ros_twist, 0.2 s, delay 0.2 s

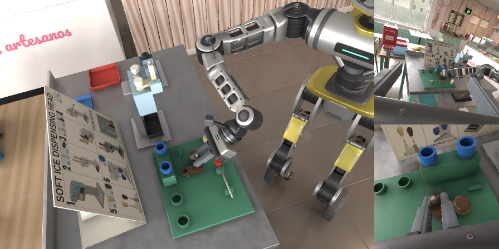R 577 -221 69, 66 -42 -62, -54 -84 0, 15. L 348 337 395, 59 -80 -7, -80 -60 8, 110. Camera 895 130 833, -41 -48 -78, -66 75 -11

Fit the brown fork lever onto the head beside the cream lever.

right_twist: {linear: {x: -0.016, y: -0.022, z: 0.120}, angular: {x: 0.00, y: 0.01, z: 0.04}}
right_gripper: {position: 0.000}
left_twist: {linear: {x: 0.000, y: 0.000, z: 0.000}, angular: {x: 0.00, y: 0.00, z: 0.00}}
left_gripper: {position: 0.110}
